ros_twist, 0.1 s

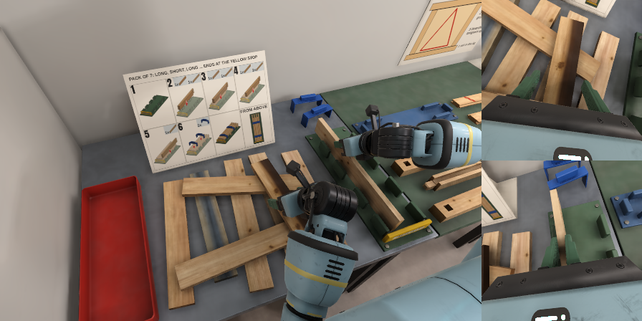R 535 -97 87, 70 1 -72, 1 -100 0, 14. L 424 137 70, 60 6 -79, 10 -100 0, 81. Base. Camera 97 390 699, 60 -22 -77, -33 -94 1

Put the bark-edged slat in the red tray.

right_twist: {linear: {x: -0.019, y: 0.016, z: -0.034}, angular: {x: 0.00, y: -0.03, z: -0.02}}
right_gripper: {position: 0.000}
left_twist: {linear: {x: 0.002, y: 0.003, z: -0.069}, angular: {x: 0.00, y: 0.00, z: 0.00}}
left_gripper: {position: 0.077}
cmd_vel: {linear: {x: 0.000, y: 0.000}, angular: {z: 0.00}}
